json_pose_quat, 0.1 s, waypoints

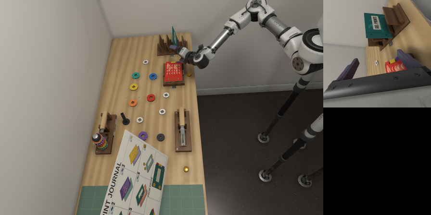R 840 -212 112, 67 -64 -38, -56 -10 -82, 110. Base. Camera 640 749 1008, 20 -52 -83, -97 -20 -12
{"arm": {"position": [0.840, -0.212, 0.112], "rotation": [0.091, -0.499, 0.663, -0.550], "gripper": 0.110}, "base": [0.000, 0.000, 0.000]}

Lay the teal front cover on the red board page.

{"arm": {"position": [0.837, -0.274, 0.092], "rotation": [0.213, -0.404, 0.654, -0.603]}}
